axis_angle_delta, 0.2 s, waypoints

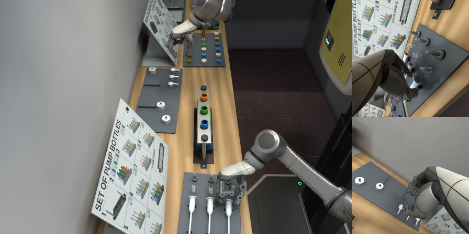R 601 -302 1082, 0 0 -100, 100 0 0, 33, tips 15 26 134, 26 75 135, 7 75 135, -11 44 71. L 430 282 895, 5 58 -81, -100 9 0, 19, tips 14 -26 134, 16 -75 135, 7 -47 80, -11 -44 71. Base. Camera 550 769 1760, 6 -71 -70, -100 -4 -4

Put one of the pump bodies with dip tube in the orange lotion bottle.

right position: 0.0 0.0 0.0; rotation: -0.99 -0.11 0.03 0.1; gripper: 3.3; thumb: 0.0 -0.1 0.0; ring: 0.0 0.0 -0.1
left position: 0.1 0.0 -1.1; rotation: -0.79 -0.21 -0.57 0.2; gripper: 1.9; thumb: 0.0 0.0 0.0; index: 0.0 0.0 0.0; middle: 0.0 0.0 0.1; ring: 0.0 0.0 0.1
base: 0.0 0.0 0.0
